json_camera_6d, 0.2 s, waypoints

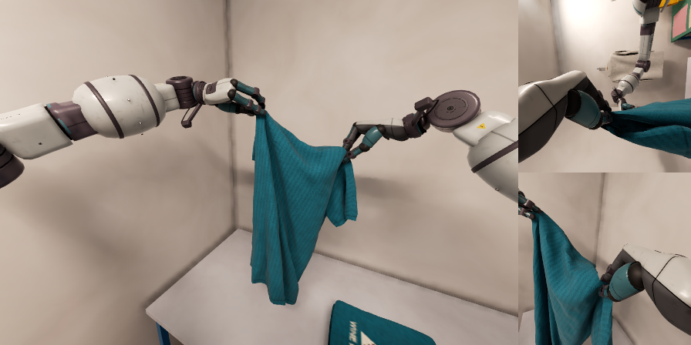R 276 -54 563, -56 72 40, -24 -61 76, 0, tips 21 48 154, 29 63 155, 4 59 153. L -1 -191 524, 89 26 37, -42 13 90, 0, tips 24 -48 154, 31 -67 156, 6 -60 153. Base. Head 17 14. Camera 786, 0 -97 -25
{"right": {"position": [0.276, -0.054, 0.563], "rotation": [-0.791, -0.330, -0.515, -0.240, -0.606, 0.758], "gripper": 0.000, "thumb": [0.021, 0.048, 0.154], "index": [0.029, 0.063, 0.155], "middle": [0.004, 0.059, 0.153]}, "left": {"position": [-0.001, -0.191, 0.524], "rotation": [-0.189, 0.956, -0.224, -0.416, 0.128, 0.900], "gripper": 0.000, "thumb": [0.024, -0.048, 0.154], "index": [0.031, -0.067, 0.156], "middle": [0.006, -0.060, 0.153]}, "base": [0.000, 0.000, 0.000], "head": [0.300, 0.251]}

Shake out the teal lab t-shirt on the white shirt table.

{"right": {"position": [0.274, -0.095, 0.581], "rotation": [-0.896, -0.200, -0.396, -0.178, -0.654, 0.735], "gripper": 0.000, "thumb": [0.026, 0.086, 0.136], "index": [0.028, 0.037, 0.143], "middle": [0.007, 0.049, 0.148]}, "left": {"position": [-0.024, -0.185, 0.561], "rotation": [-0.090, 0.920, -0.383, -0.587, 0.262, 0.766], "gripper": 0.000, "thumb": [0.026, -0.085, 0.137], "index": [0.028, -0.038, 0.143], "middle": [0.007, -0.052, 0.148]}, "base": [0.000, 0.000, 0.000], "head": [0.300, 0.259]}
